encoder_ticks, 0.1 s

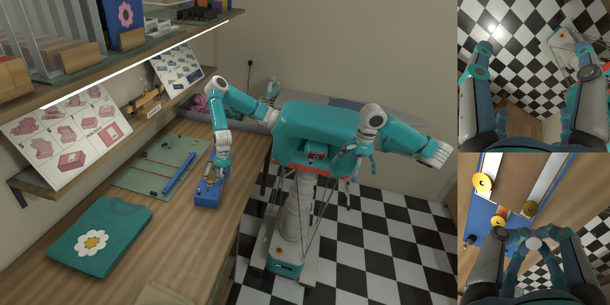R joints -41 132 36 114 -63 63 129, 375 -395 937, 1 1 -100, 10 99 1, 16, tips 0 -15 122, 15 0 122, 0 15 121, -15 0 122. L joints 107 48 -53 94 -66 115 -11, 399 132 1164, 1 0 -100, 0 -100 0, 126, tips 0 73 123, 73 0 123, 0 -73 123, -73 0 123. Torso joints 381. Base. Camera 1296 -76 1773, -78 -24 -58, -33 94 4
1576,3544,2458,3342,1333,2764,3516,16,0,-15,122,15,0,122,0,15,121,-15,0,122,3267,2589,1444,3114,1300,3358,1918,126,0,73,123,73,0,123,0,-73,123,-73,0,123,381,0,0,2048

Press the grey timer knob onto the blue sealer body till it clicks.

1572,3548,2459,3338,1335,2762,3514,1,0,9,105,-19,0,95,0,-18,96,19,0,95,3266,2588,1443,3110,1298,3358,1915,126,0,73,123,73,0,123,0,-73,123,-73,0,123,381,3,0,2048
